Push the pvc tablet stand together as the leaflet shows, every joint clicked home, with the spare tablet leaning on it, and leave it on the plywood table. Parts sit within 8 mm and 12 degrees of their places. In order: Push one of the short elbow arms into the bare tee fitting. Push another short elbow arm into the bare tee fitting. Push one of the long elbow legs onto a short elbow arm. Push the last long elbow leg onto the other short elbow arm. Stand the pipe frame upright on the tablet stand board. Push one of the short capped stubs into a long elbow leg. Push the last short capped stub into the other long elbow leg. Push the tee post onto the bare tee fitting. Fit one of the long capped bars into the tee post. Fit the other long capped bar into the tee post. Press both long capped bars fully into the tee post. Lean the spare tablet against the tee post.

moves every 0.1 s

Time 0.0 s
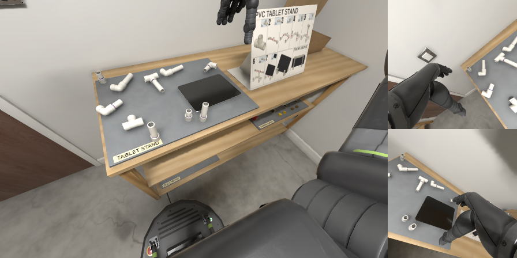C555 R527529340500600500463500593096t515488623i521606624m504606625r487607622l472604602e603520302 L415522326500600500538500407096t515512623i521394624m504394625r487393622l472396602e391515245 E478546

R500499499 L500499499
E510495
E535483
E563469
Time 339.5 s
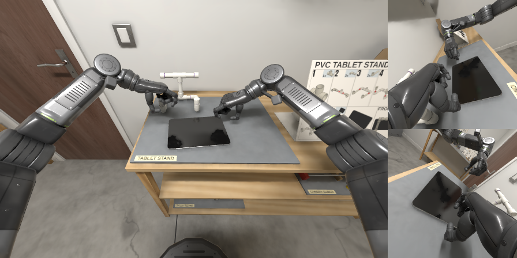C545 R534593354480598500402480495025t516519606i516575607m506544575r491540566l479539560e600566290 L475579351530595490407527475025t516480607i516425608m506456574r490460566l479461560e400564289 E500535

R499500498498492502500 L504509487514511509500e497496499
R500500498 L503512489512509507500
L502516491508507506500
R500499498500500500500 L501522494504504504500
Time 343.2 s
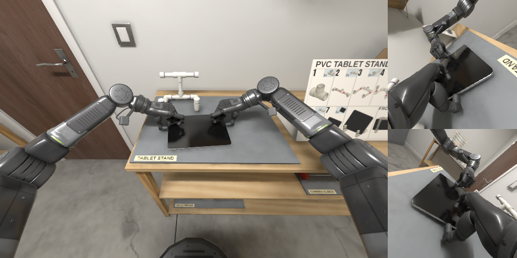C545 R529598352466594503406467489028t519516608i516575607m506544575r491540566l479539560e600573288 L480597347532594510406532493027t518483607i516425608m506456574r490460566l479461560e396575284 E500535

R497481494505499512500t499509496 L502481493507501489500t499493496
R497482494505498512500t499509496 L503481494508501489500
R497482492507498513500t498508496 L504481492510502490500t499494496
R497481489510497513500 L504481490512503490500
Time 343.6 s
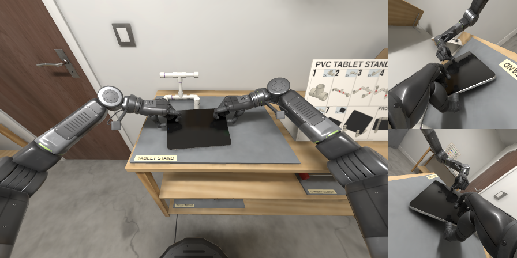C545 R530591350452587511412454484025t519519606i516575607m506544575r491540566l479539560e604576285 L479591345543588520411545499025t519481606i516425608m506456574r490460566l479461560e392578279 E500535

R497481486512497513500t499507496 L505481487514503490500t499494496
R497481485513497513500 L505481485515504490500e491509487
R496483484514496512500 L506481484516504491500
R496483484514495511500t499504498e509510488 L506482484516504491500t499496498
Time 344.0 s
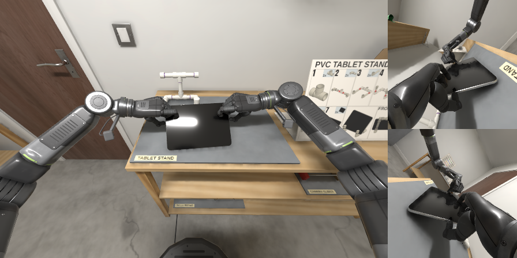C545 R531584346439576524421446472023t519522605i516575607m506544575r491540566l479539560e609581279 L479584341554576535416553512023t519479605i516425608m506456574r490460566l479461560e387581273 E500535

R496484482514495510500t499504499e509509487 L507484482516505492500t499497498
R495485480515496510500t499503499e509511485 L507486480517505494500
R495487478516496508500 L507486479518504496500t500498499
R496489476517496507500t498503499 L507487478518504496500
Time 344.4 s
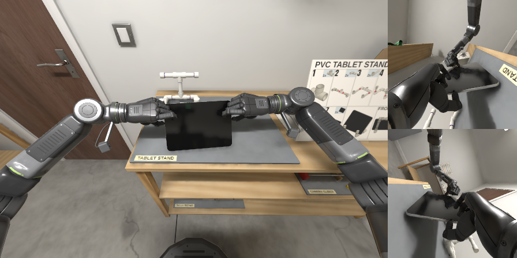C545 R532579340431563536428445457023t519521605i516575607m506544575r491540566l479539560e614584272 L480578334561563549421554529024t520479605i516425608m506456574r490460566l479461560e384585267 E500535

R496489476517496506500t498502500 L508488477518504497500
R496489476517496506500 L508489476517504498500t499498499
R495489475517497505500t498502500 L508489476518503499500
R495491475517498503500 L508490477517502500500e493501489
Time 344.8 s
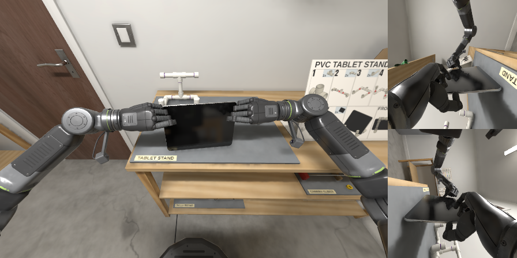C545 R533574332426549547432453443025t519519606i516575607m506544575r491540566l479539560e618587265 L481574326563549560423546543024t520480605i516425608m506456574r490460566l479461560e381587261 E500535

R495492479514498502500t497503500 L507492481514501501500t498498500
R495494485510498502500e505501492 L507494486510501500500
Re502500497 L506497492
R494498496
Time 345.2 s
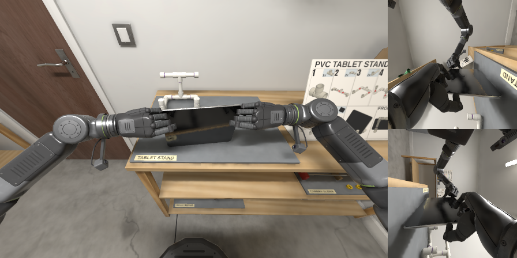C545 R533572328426542552433459438026t517518606i516575607m506544575r491540566l479539560e622588260 L481572322563543565422540548026t520481606i516425608m506456574r490460566l479461560e378586258 E500535

Lt497497499
Rt499505499
hold
R494496497t499506499 L505495498t497497499
R494491497 L505490498
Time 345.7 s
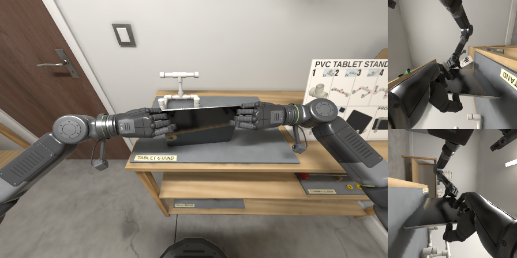C545 R533572328426542552433459438027t518518607i516575607m506544575r491540566l479539560e622587260 L481572322563543565422540548026t520481606i516425608m506456574r490460566l479461560e378586257 E500535

R494481497 L505481499
R494471497t499507498 L504471499
R494463497 L504464499t497496499
R494460497 L505461498
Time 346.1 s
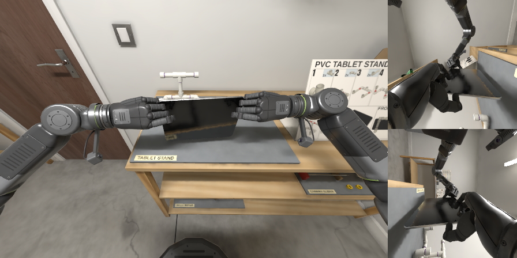C545 R533563327426542552433459438026t518519606i516575607m506544575r491540566l479539560e621584263 L481562322563543565422540548025t519481606i516425608m506456574r490460566l479461560e378582261 E500535

R494460497t499507498e496483516 L505460498e505481518
R493460497t499506499e496482516 L505459498e505480518
R493459497e494482517 L505459498e506480518
R493459497e493483517 L505459498
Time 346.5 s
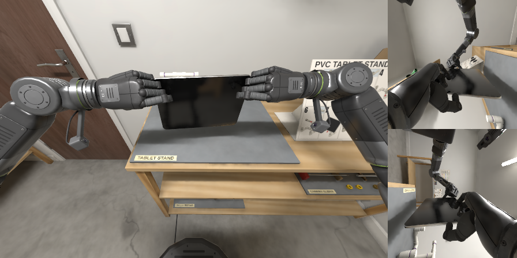C545 R533550327426542552433459438025t518519606i516575607m506544575r491540566l479539560e621577268 L481549322563543565422540548025t518481606i516425608m506456574r490460566l479461560e379574266 E500535

R494460498e492482517 L505460498
R494461497t500506499e492482516 L505461498
R494466497 L505466498
R494474497 L505474498
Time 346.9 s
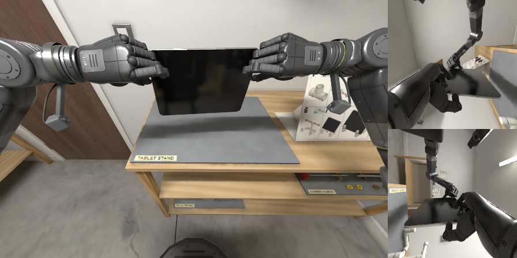C545 R533534327426542552433459438025t519519606i516575607m506544575r491540566l479539560e619570273 L481533322563543565422540548025t518481606i516425608m506456574r490460566l479461560e381567271 E500535

R494484497t499507499 L505485498
L505492498
Rt498507499
R494498498
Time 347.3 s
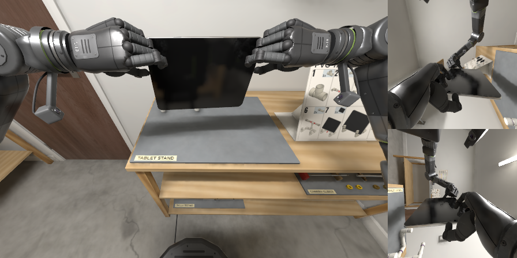C545 R533530327426542552433459438026t519518606i516575607m506544575r491540566l479539560e618568274 L481529322563543565422541548025t518481606i516425608m506456574r490460566l479461560e382565273 E500535

Lt499496499
hold
hold
Rt499508498 B501502500
B502503500
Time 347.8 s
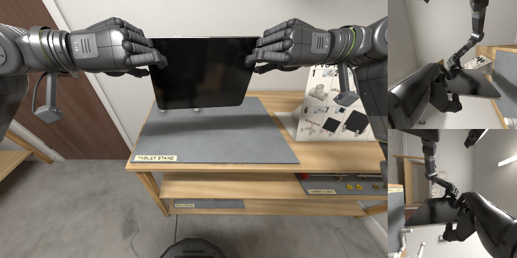C545 R533530327425542552433459438026t519518606i516575607m506544575r491540566l479539560e618568274 L481529322563543565422540548025t519481606i516425608m506456574r490460566l479461560e382565273 E500535

B503504500
B504505500
Rt498507499 B505506500
Lt499495500 B505506500
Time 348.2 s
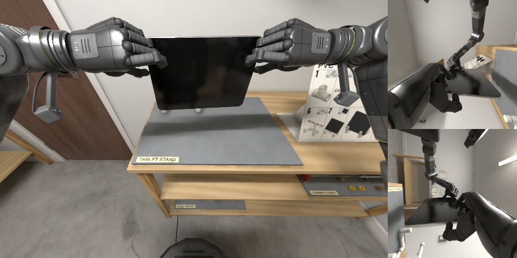C545 R533530327426542552433459438024t519520606i516575607m506544575r491540566l479539560e618568274 L481529322563543565422541548025t519481606i516425608m506456574r490460566l479461560e382565273 E500535

B505507500
Lt499495499 B506508500
B506508499
B506508499
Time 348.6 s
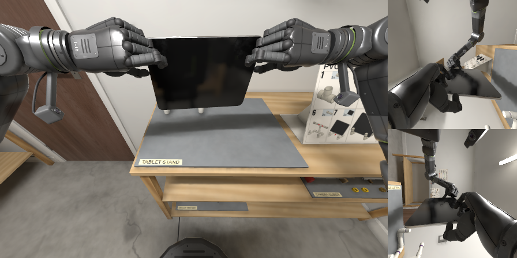C545 R533530327425542552433459438025t518519606i516575607m506544575r491540566l479539560e618568274 L481529322563543565422541548026t519482606i516425608m506456574r490460566l479461560e382565273 E500535

Rt499507499 Lt498494499 B506508500
B506508500
Lt498493499 B506508500
B506507500
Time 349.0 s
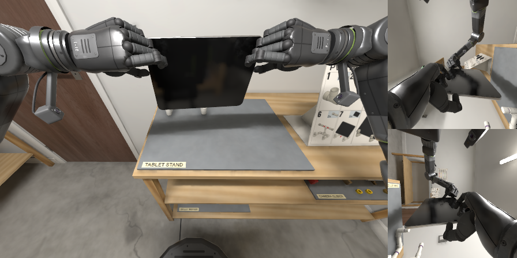C545 R533530327425542552434458438025t518519606i516575607m506544575r491540566l479539560e618568274 L481529322563543565422541548026t519482606i516425608m506456574r490460566l479461560e382565273 E500535

B505506500
B504506500
B504505500
Lt499492498 B503504500
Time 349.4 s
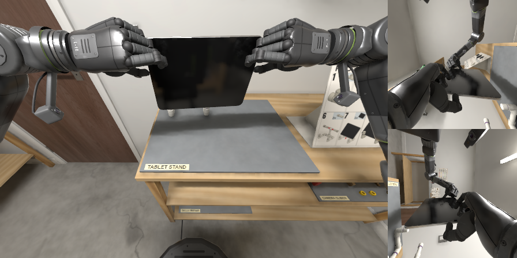C545 R533530327425542552433459438025t518519606i516575607m506544575r491540566l479539560e618568274 L481529322563543565422541548026t518482606i516425608m506456574r490460566l479461560e382565273 E500535

B502503500
Rt500507499
hold
B501501500
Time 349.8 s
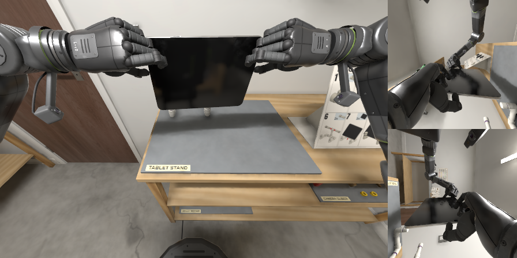C545 R533530327426542552433459438025t519519606i516575607m506544575r491540566l479539560e618568274 L481529322563542565422541548025t519481606i516425608m506456574r490460566l479461560e382565273 E500535

Rt499508499 Lt499493499 B502503500
Rt498508499 B504505500
B505506500
B505507500
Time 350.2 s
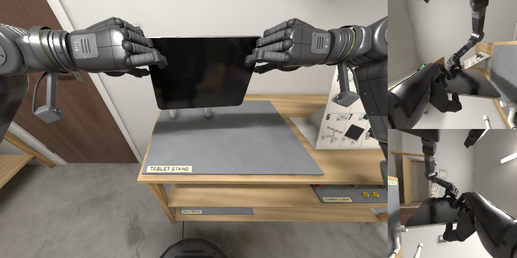C545 R533530328426542552433459438026t518518606i516575607m506544575r491540566l479539560e618568274 L481529322563542565422541548025t518481606i516425608m506456574r490460566l479461560e382565273 E500535

B505507500
Lt500494499 B506507499
B506507499
Rt500509499 B505507500
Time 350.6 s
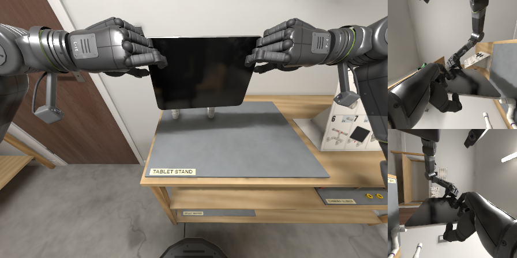C545 R533530327426542552433459438026t518518606i516575607m506544575r491540566l479539560e617568275 L481529322563542565422541548025t519481606i516425608m506456574r490460566l479461560e382565273 E500535

B504506500
B504505500
Lt498493500
hold
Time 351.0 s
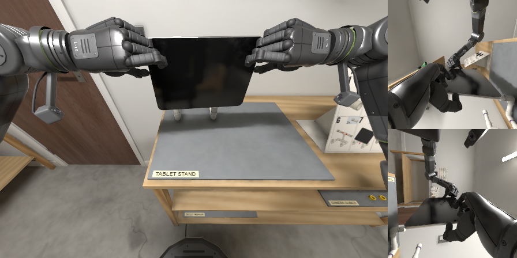C545 R533530327426542552433459438026t518518606i516575607m506544575r491540566l479539560e618568274 L481529322563542565422541548025t519481606i516425608m506456574r490460566l479461560e383565273 E500535

hold
hold
Rt500510499 Lt499492499
hold
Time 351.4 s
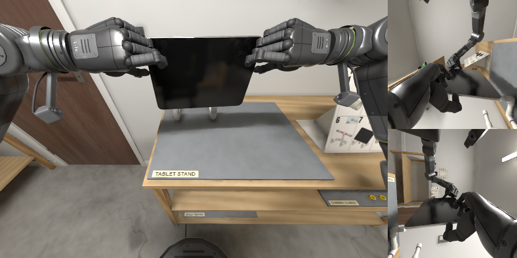C545 R533530327425542552433459438026t518518606i516575607m506544575r491540566l479539560e618568274 L481529322563543565422541548026t518482606i516425608m506456574r490460566l479461560e382565273 E500535

hold
hold
Lt499491499
Rt500510498
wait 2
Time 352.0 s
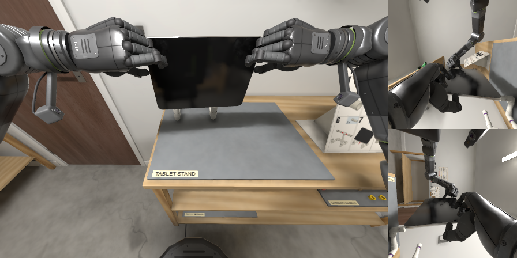C545 R533530327425542552433459438025t518519606i516575607m506544575r491540566l479539560e618568274 L481529322563543565422541548026t518482606i516425608m506456574r490460566l479461560e382565273 E500535

Rt500510499
R494498499 L505499501
R494498503 L505500505500502500500t500490498
R494498510500500500500 L505500513
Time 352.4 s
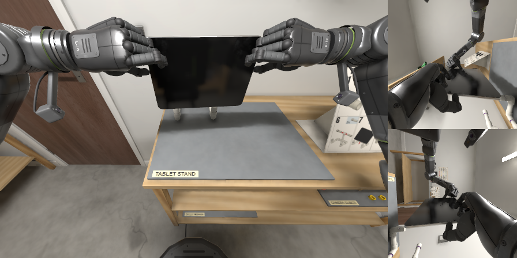C545 R533530328425542552433459438025t519519606i516575607m506544575r491540566l479539560e617568275 L481529323563543565422540548026t518482606i516425608m506456574r490460566l479461560e383565274 E500535

R493499518 L505500521500502500500
R492499526500500500500 L504499529500502500500
R491499532501500500500 L503499535500503500500
R491498535501501500500e478492521 L502499539
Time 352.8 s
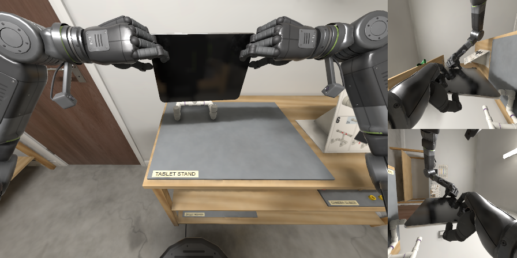C545 R532530338427542553432459439025t519519606i516575607m506544575r491540566l479539560e612567280 L480529334564543564423540549025t518481606i516425608m506456574r490460566l479461560e388567279 E500535

R491498535e478490520 L503499540501503499500
R491497535500501500500 L503498540501503499500
R491498535500501500500 L503499539501503500500e526493522
R491498536 L503498539500503500500t500492499e527489521
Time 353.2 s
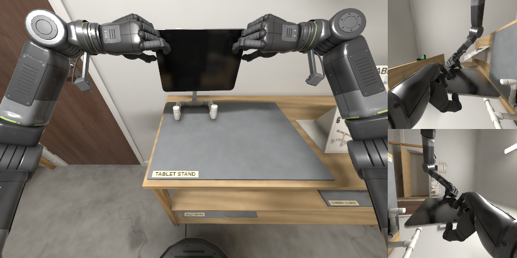C545 R532530351428543554431459441025t519519606i516575607m506544575r491540566l479539560e604563287 L480530348566543562425541551024t518480606i516425608m506456574r490460566l479461560e397566287 E500535

R491498536501501500500 L503498540e530487521
R491499534501501500500 L503499538501502499500e531487520
R491502530501501500500 L503503533501502500500
R492508523 L504509525501502500500t500492500
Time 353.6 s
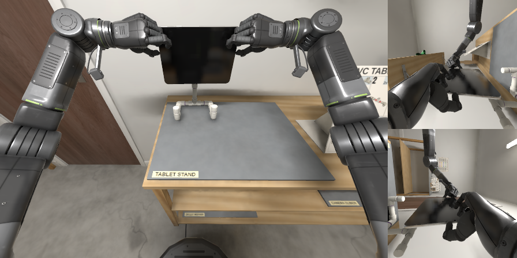C545 R531531368429543556429459442025t519519606i516575607m506544575r491540566l479539560e595558293 L478531366567543561426541553024t519480606i516425608m506456574r490460566l479461560e407561293 E500535

R492515515 L505516517
R493522507500500500500 L506522508
R493527500 L506527501
R494530497 L506530497
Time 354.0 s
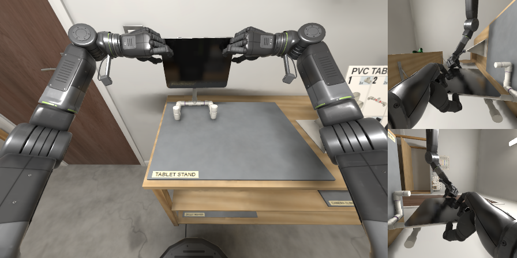C545 R530540372430543557429459443025t519519606i516575607m506544575r491540566l479539560e592561294 L478539371567543560426541554025t519481606i516425608m506456574r490460566l479461560e410565294 E500535

R494531496e503520497 L506531496
R494532497e502519496 L506531497e499519496
R493532497e500519497 L506532497t499491499e499518496
R493529496e499518497 L506529497
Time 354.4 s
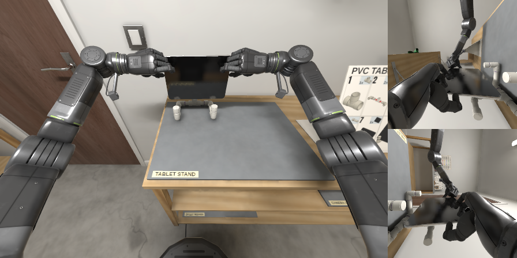C545 R530553372430543557428459443025t519519606i516575607m506544575r491540566l479539560e595569292 L478553371567543561426540553026t519481606i516425608m506456574r490460566l479461560e407573291 E500535

R494525496 L506526496
R494519496 L506519496
R493512497t500509499 L506513497
R493506497t500509500 L505506497
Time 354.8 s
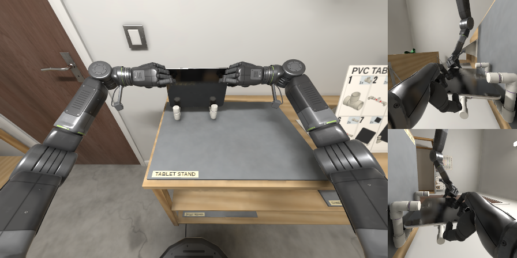C545 R530562371430543557428459444025t519520606i516575607m506544575r491540566l479539560e596575290 L478562370567543561426541553026t519481606i516425608m506456574r490460566l479461560e407578289 E500535

hold
Rt499508500
L506497498
hold
Lt499490499
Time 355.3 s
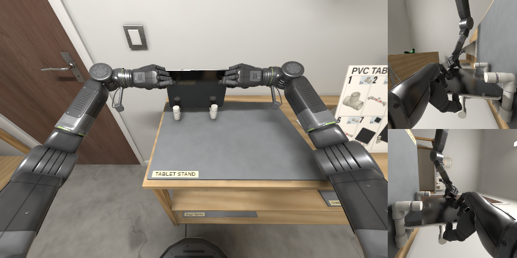C545 R530563371430543557428459444025t518519607i516575607m506544575r491540566l479539560e596575290 L478563370567543561426540554025t518481606i516425608m506456574r490460566l479461560e407579289 E500535

Rt499509499 Le499491502
Le494485501
Le492481501
Le492481501
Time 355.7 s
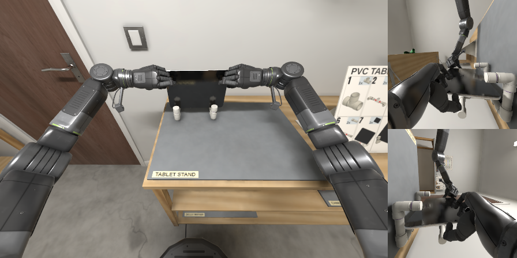C545 R530563372430543557428459444025t518519606i516575607m506544575r491540566l479539560e596575290 L478563371567543560426540554025t518481606i516425608m506456574r490460566l479461560e404575289 E500535

Lt500490499e493480501
Le495481501
Le497481502
Rt500508499
